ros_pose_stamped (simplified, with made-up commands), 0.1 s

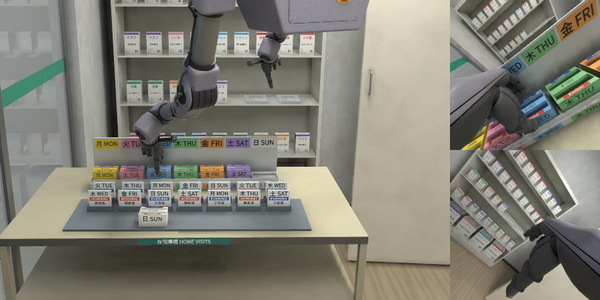R 768 -443 308, 25 -39 -89, 82 -40 41, 96, tips 15 -12 123, 26 105 124, 5 106 125, -16 106 122, -40 102 103. L 572 150 83, 17 -11 -98, -87 45 -20, 54, tips 15 -10 125, 23 -80 125, 5 -80 125, -12 -42 56, -28 -39 51. Base. Camera -1105 861 700, 82 -48 -30, -50 -86 0
right_pose: {position: {x: 0.7680, y: -0.4426, z: 0.3077}, orientation: {x: 0.837, y: 0.493, z: 0.010, w: 0.238}}
right_gripper: {position: 0.0960}
right_thumb: {thumb_x: 0.0150, thumb_y: -0.0121, thumb_z: 0.1231}
right_index: {index_x: 0.0259, index_y: 0.1054, index_z: 0.1244}
right_middle: {middle_x: 0.0050, middle_y: 0.1063, middle_z: 0.1253}
right_ring: {ring_x: -0.0161, ring_y: 0.1062, ring_z: 0.1217}
right_little: {little_x: -0.0397, little_y: 0.1020, little_z: 0.1032}
left_pose: {position: {x: 0.5721, y: 0.1505, z: 0.0833}, orientation: {x: -0.516, y: 0.851, z: -0.089, w: 0.044}}
left_gripper: {position: 0.0543}
left_thumb: {thumb_x: 0.0149, thumb_y: -0.0104, thumb_z: 0.1246}
left_index: {index_x: 0.0235, index_y: -0.0797, index_z: 0.1254}
left_middle: {middle_x: 0.0050, middle_y: -0.0798, middle_z: 0.1254}
left_ring: {ring_x: -0.0117, ring_y: -0.0421, ring_z: 0.0564}
left_little: {little_x: -0.0276, little_y: -0.0393, little_z: 0.0510}
base: {forward: 0.0000, left: 0.0000, turn_left: 0.000}

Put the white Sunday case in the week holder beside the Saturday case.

right_pose: {position: {x: 0.7679, y: -0.4426, z: 0.3077}, orientation: {x: 0.837, y: 0.492, z: 0.010, w: 0.239}}
left_pose: {position: {x: 0.5686, y: 0.1525, z: 0.1144}, orientation: {x: -0.516, y: 0.851, z: -0.089, w: 0.044}}
left_gripper: {position: 0.0601}
left_thumb: {thumb_x: 0.0149, thumb_y: -0.0077, thumb_z: 0.1246}
left_index: {index_x: 0.0234, index_y: -0.0834, index_z: 0.1253}
left_middle: {middle_x: 0.0050, middle_y: -0.0838, middle_z: 0.1254}
left_ring: {ring_x: -0.0117, ring_y: -0.0411, ring_z: 0.0604}
left_little: {little_x: -0.0276, little_y: -0.0383, little_z: 0.0540}
base: {forward: 0.0001, left: -0.0001, turn_left: 0.000}
